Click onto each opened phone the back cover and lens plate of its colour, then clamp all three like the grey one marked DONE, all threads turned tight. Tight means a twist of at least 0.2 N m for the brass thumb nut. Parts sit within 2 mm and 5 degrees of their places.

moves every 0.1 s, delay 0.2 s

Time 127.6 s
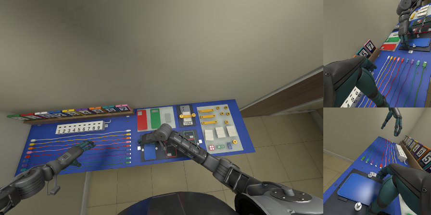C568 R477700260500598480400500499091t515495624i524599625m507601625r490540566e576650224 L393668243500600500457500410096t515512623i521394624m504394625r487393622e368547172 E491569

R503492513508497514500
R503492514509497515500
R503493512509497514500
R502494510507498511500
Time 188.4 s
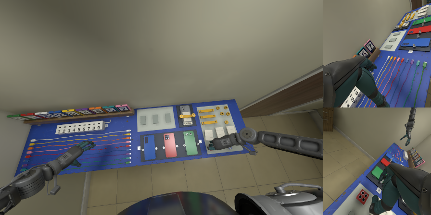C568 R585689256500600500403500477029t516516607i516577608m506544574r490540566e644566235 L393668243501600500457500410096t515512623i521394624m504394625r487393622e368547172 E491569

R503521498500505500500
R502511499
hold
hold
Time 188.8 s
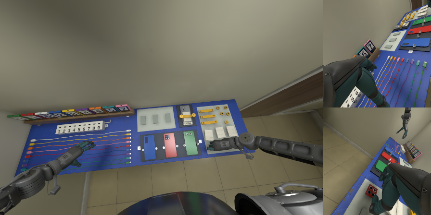C568 R587699255500600500401500488029t516516607i516577608m506544574r490540566e645573233 L393668243500600500457500410096t515512623i521394624m504394625r487393622e368547172 E491569

hold
hold
hold
R499499501
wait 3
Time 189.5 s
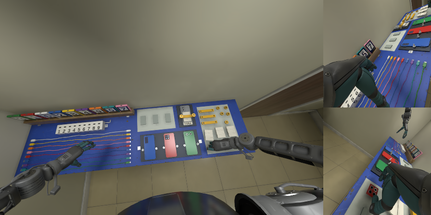C568 R588700254500600500401500488029t516516607i516577608m506544574r490540566e645574233 L393668243500600500457500410096t515512623i521394624m504394625r487393622e368547172 E491569

R500506500
R500512499
R499515499500501500500
R499516500
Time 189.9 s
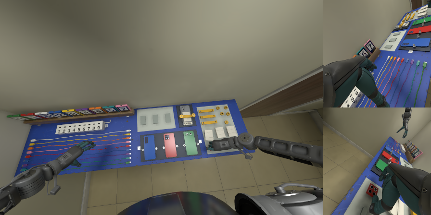C568 R587701255500600500401500488029t516516607i516577608m506544574r490540566e645575232 L393668243501600500457500410096t515512623i521394624m504394625r487393622e368547172 E491569

R500514500
R500510500
R500505500
hold
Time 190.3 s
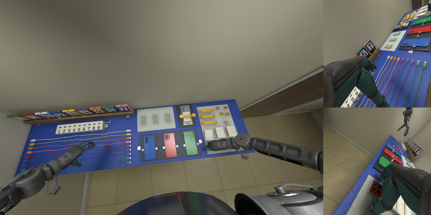C568 R587707254500600500401500489029t516516607i516577608m506544574r490540566e644582230 L393668243500600500457500410096t515512623i521394624m504394625r487393622e368547172 E491569

hold
Rt501505500i501495500
hold
Ri501495500
Rt500503500i500495500
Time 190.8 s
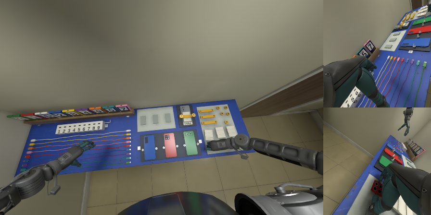C568 R587708254500600500401500489026t516518607i517575608m506544574r490540566e644583230 L393668243500600500457500410096t515512623i521394624m504394625r487393622e368547172 E491569

Ri500495500
Rt500502500i500495500
Rt500498499i500499499
Rt500501499i500498499m500500498r500500498
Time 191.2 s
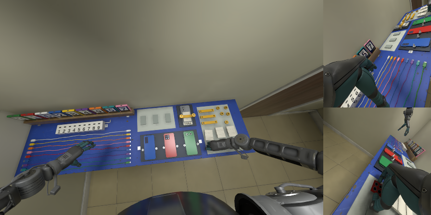C568 R587708254500600500401500489020t516522607i517569608m506544574r490540566e644583230 L393668243500600500457500410096t515512623i521394624m504394625r487393622e368547172 E491569

Rt500502499i501497498m500500497r500500497
Rt500504499i500496499m500500497
Ri501496499m500500497r500500497
Rt500503499m500500497r500500497
Rm500500497
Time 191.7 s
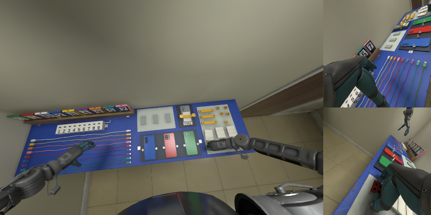C568 R587708254500600500401500489019t517522606i517569607m506544572r490540564e644583230 L393668243500600500457500410096t515512623i521394624m504394625r487393622e368547172 E491569

R500500500i500495499m500500497r500500497
R500495500m500500497
R500489500
R499481500t500503500i500496499m500501498r500501498
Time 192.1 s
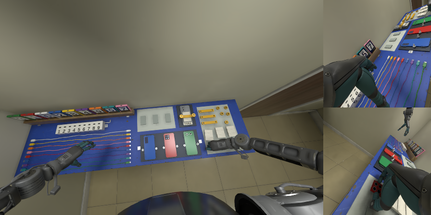C568 R587708255500600500401500489018t517524606i517569608m506544568r490540560e644583230 L393668243500600500457500410096t515512623i521394624m504394625r487393622e368547172 E491569

R497474501i500497500m500501498
R496465502t501504501i500497501m500500508r500500507
R495466501t501504501i500497502m500499509
R497481501t501504501i500496501
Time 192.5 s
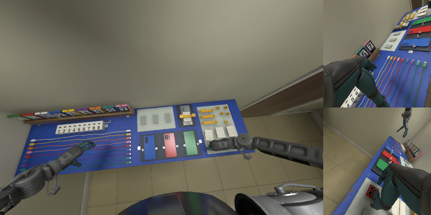C568 R587700255500600500401500489012t517527605i518562606m506545565r490541558e645575232 L393668243501600500457500410096t515512623i521394624m504394625r487393622e368547172 E491569

Rt500504500i500495500
Rt500504500i501495500r500500501
Rt500504500i501495500
R500500500t500503500i501495500
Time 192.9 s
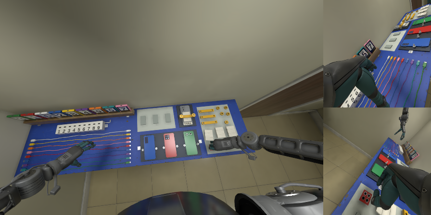C568 R585691255500600500401500489004t518531607i518558608m506543574r490540565e644566235 L393668243500600500457500410096t515512623i521394624m504394625r487393622e368547172 E491569

Rt500503500i500496500
Rt500503500
R501499500t500504500
R504498500
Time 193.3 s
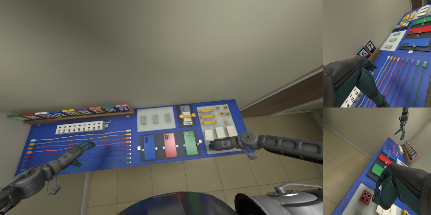C568 R585691255500600500401500489000t518536607i519552608m506543574r490540566e644566235 L393668243500600500457500410096t515512623i521394624m504394625r487393622e368547172 E491569

R506501499t500494500i499511500
R505512499t499482501i498522499
R502521499t498480501i497523499
R500522499t498485501i498516499
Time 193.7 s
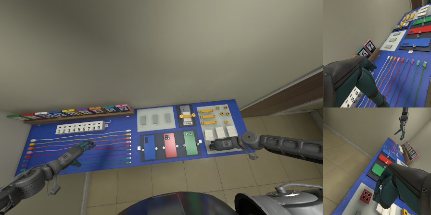C568 R587691255500600500401500489000t518538607i519553608m506544574r490540566e644565235 L393668243501600500457500410096t515512623i521394624m504394625r487393622e368547172 E491569

R501517499t499492499
R501509500t499497499
Rt500499499
hold
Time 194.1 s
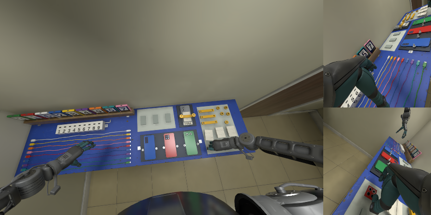C568 R587699254500600500401500489028t516518608i516577607m506544574r490540566e645574233 L393668243500600500457500410096t515512623i521394624m504394625r487393622e368547172 E491569

hold
R501505500
R502511500
R501515499
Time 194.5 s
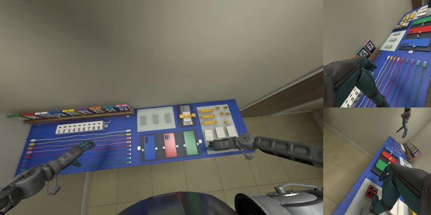C568 R587700255500600500401500489029t516517607i516577607m506544574r490540566e645574233 L393668243500600500457500410096t515512623i521394624m504394625r487393622e368547172 E491569

R501516500
R501514500
R500510500
hold
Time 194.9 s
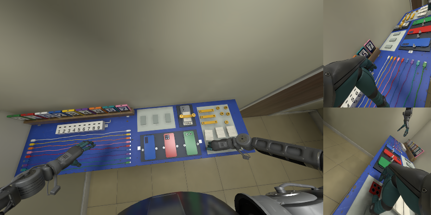C568 R588706254500600500401500489029t516517607i516577607m506544574r490540566e644580231 L393668243500600500457500410096t515512623i521394624m504394625r487393622e368547172 E491569

R500501500
hold
Rt501505499i500495500
hold
Rt501505500
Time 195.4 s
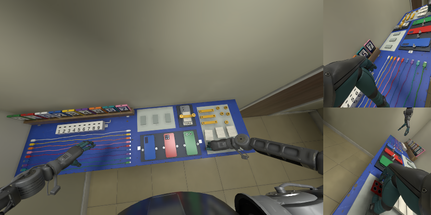C568 R588708254500600500401500489029t516517607i516577607m506544574r490540566e644583230 L393668243500600500457500410096t515512623i521394624m504394625r487393622e368547172 E491569

Ri501495500
hold
Rt500501500i500495500
Rt500498500i500499500
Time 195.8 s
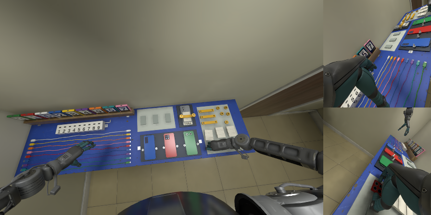C568 R588708254500600500401500489020t517522607i517571607m506544574r490540566e644583230 L393668243500600500457500410096t515512623i521394624m504394625r487393622e368547172 E491569

Rt500501499i500498499m500500497r500500498
Rt500502499r500500497
Rt500505499i500496499m500500497
Rm500500497r500500497
Rm500500497r500500497
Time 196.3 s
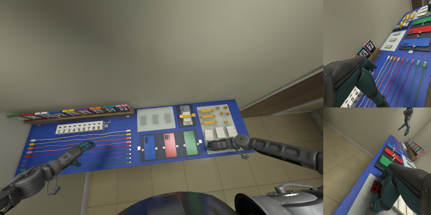C568 R588708254500600500401500489020t517522606i517569607m506544572r490540564e644583230 L393668243500600500457500410096t515512623i521394624m504394625r487393622e368547172 E491569

Rm500500497
R500498500i501496499m500500497r500500497
R499492500m500500497
R499485500
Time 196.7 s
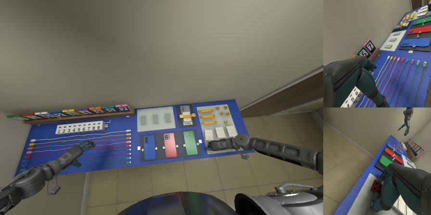C568 R588708254500600500401500489018t517523606i517569607m506544568r490540561e644583230 L393668243501600500457500410096t515512623i521394624m504394625r487393622e368547172 E491569

R499477501m500501498r500501498
R497468502
R494460502
R486461504
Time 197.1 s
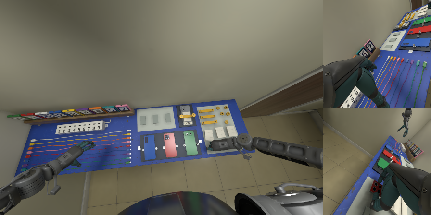C568 R588702254500600500401500489018t517523607i517569607m506544565r490541559e645576232 L393668243501600500457500410096t515512623i521394624m504394625r487393622e368547172 E491569

R473472507
R460485509499499501500
R454494509
R452498509
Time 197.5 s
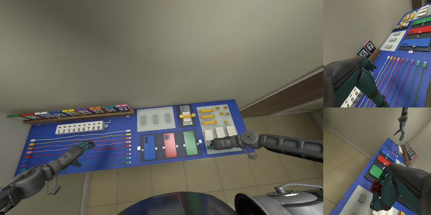C568 R582687256500600500401500488018t517524607i517569608m506545565r490541557e644563236 L393669243501600500457500410096t515512623i521394624m504394625r487393622e368547172 E491569

R450500510500500501500e500563473
R448501512e492577468
R448501513
R446499514
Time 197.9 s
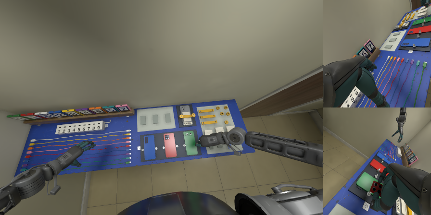C568 R561685260499600500401499487018t517524607i518569608m506545565r490541557e644581231 L393668243500600500457500410096t515512623i521394624m504394625r487393622e368547172 E491569

R447499513
R447500512500499500500
R447500512
R447501512
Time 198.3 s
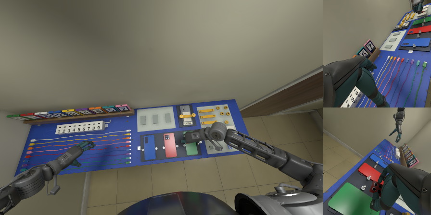C568 R540685265499600500401499488018t517524607i517569608m506545565r490541557e635611224 L393668243500600500457500410096t515512623i521394624m504394625r487393622e368547172 E491569

R451505510
R459513508
R473526505
R485534503
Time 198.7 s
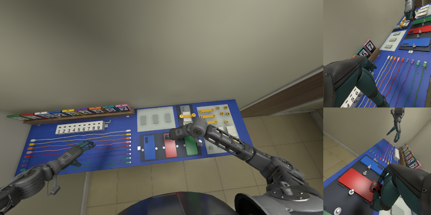C568 R518686270500600500401500487018t517524607i517569608m506545565r490541557e617631229 L393668243500600500457500410096t515512623i521394624m504394625r487393622e368547172 E491569

R494530501
R498520501
R500509500
hold
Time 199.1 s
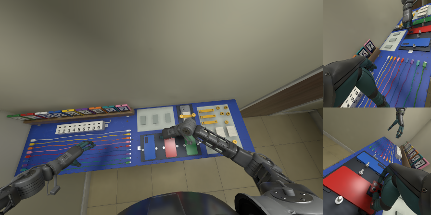C568 R510698272500600499401499487019t517524607i517569608m506545565r490541557e608637231 L393668243500600500457500410096t515512623i521394624m504394625r487393622e368547172 E491569

R500500500t501502499r500501500
hold
R500502500
R500507500500502499500
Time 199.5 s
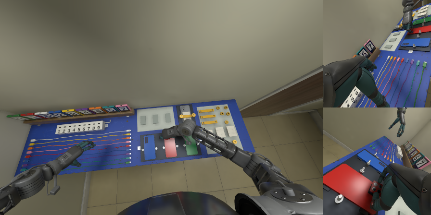C568 R509700272499600500401499487019t517523607i517569608m506545565r490542557e607638230 L393668243500600500457500410096t515512623i521394624m504394625r487393622e368547172 E491569

R500511501501503499500
R500511500
R500508500t500502499i500497499
R500505501t500501500i500499500
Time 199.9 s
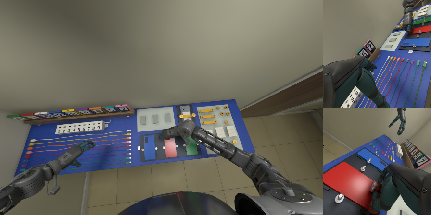C568 R510703272500600500401500490019t518523607i517569608m506545565r490542557e606638230 L393668243500600500457500410096t515512623i521394624m504394625r487393622e368547172 E491569

Rt500498500i500502500
Rt500496500i500504500
Rt499493501i499507500m500500501r500500501
Rt499495500m500499505r500499504
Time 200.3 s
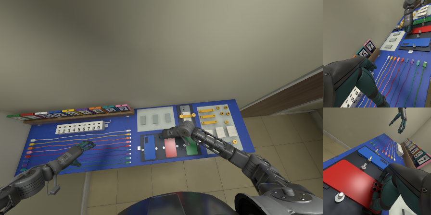C568 R509705272500600500400500490019t518523607i517570608m506545565r490542557e606639229 L393668243500600500457500410096t515512623i521394624m504394625r487393622e368547172 E491569

Ri499504500m500499507r500499505
Rm500499507r500499505
R500499500r500499505
R500495500t499500500m500500503
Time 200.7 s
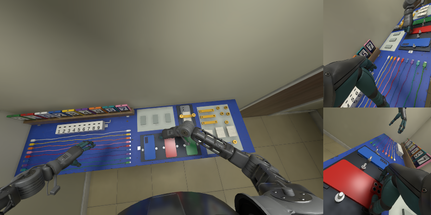C568 R510705272500600501401500490028t517517607i516576608m506544569r490541561e606639229 L393668243500600500457500410096t515512623i521394624m504394625r487393622e368547172 E491569

R500493500
R501495500
hold
hold
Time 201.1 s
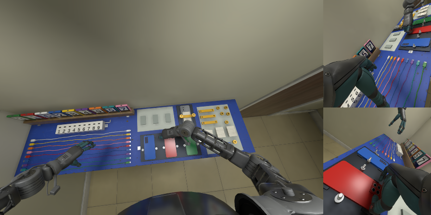C568 R510704272500600501401500490028t516517607i516577608m506543574r490540565e606638229 L393668243500600500457500410096t515512623i521394624m504394625r487393622e368547172 E491569

hold
R499501499499499500500
R499502499t501506500i501494500
Rt501513500i501488500
R500501500i501488500
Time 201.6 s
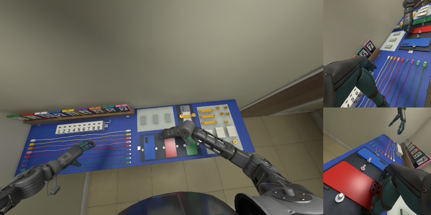C568 R510704272500600500401500489029t516517607i516577608m506543574r490540566e607638230 L393668243500600500457500410096t515512623i521394624m504394625r487393622e368547172 E491569

Rt501508499i501488500
Ri501495500
Rt501502500i501495500
Rt500505500
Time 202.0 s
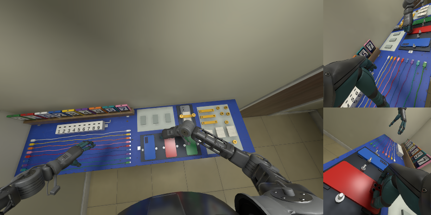C568 R510704272500600500401500489010t517529607i518564608m506543574r490540566e606638230 L393668243500600500457500410096t515512623i521394624m504394625r487393622e368547172 E491569

Rt500498499i501495498
Rt501506496i502489495m500500498r500500498
Rt500502500i499500500m500500501r500500501
Ri499503502m500500501
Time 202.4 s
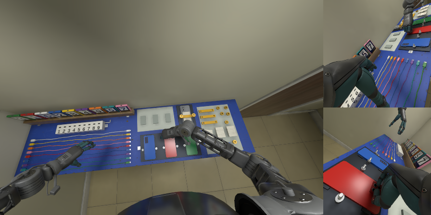C568 R510704272500600500401500489004t518533606i519559608m506543574r490540566e606638230 L393668243500600500457500410096t515512623i521394624m504394625r487393622e368547172 E491569

Rt500499501i499503502m500500501r500500501
Rt500500501i500502501
R500503500i500501500e497502497
R500507500
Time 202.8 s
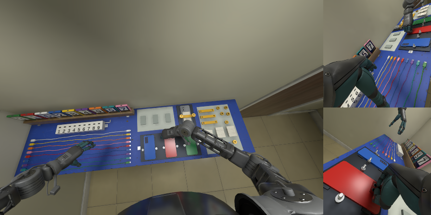C568 R510704272500600500401500489001t518535606i518558608m506543575r490540566e606638230 L393668243500600500457500410096t515512623i521394624m504394625r487393622e368547172 E491569

R500509499
R500510500
R501513499
R501514499
